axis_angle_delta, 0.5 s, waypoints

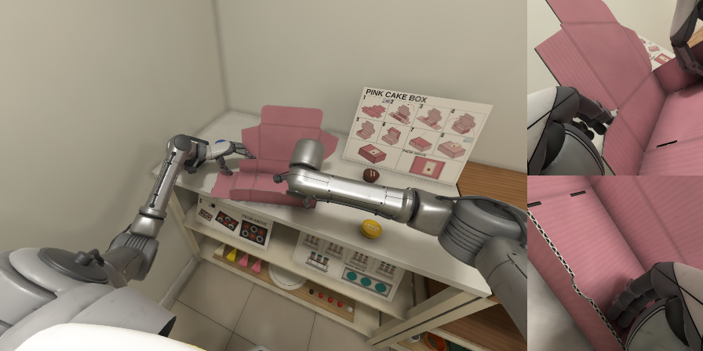R 599 102 896, -11 -32 -94, 85 46 -26, 52, tips 13 17 134, 25 85 135, 7 85 136, -12 86 131. L 651 378 905, 35 -40 -85, -62 58 -53, 97, tips 10 -1 135, 25 -116 133, 7 -113 135, -12 -113 131. Base. Head 25 43. Camera 128 36 1435, 66 30 -69, 42 -91 0

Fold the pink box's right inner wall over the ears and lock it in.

right position: 0.1 -0.1 -0.6; rotation: -0.88 -0.41 0.25 3.1; gripper: 5.1; thumb: 0.0 0.1 0.0; index: 0.0 0.0 0.0; middle: 0.0 -0.1 0.0; ring: 0.0 0.0 0.0
left position: 0.2 -0.2 -0.8; rotation: -0.77 -0.55 -0.33 1.1; gripper: 10.4; thumb: -0.1 0.6 0.0; index: 0.1 0.2 0.1; middle: 0.0 0.0 0.0; ring: 0.0 0.0 0.0
base: 0.0 0.0 0.0
head: -0.1 0.0
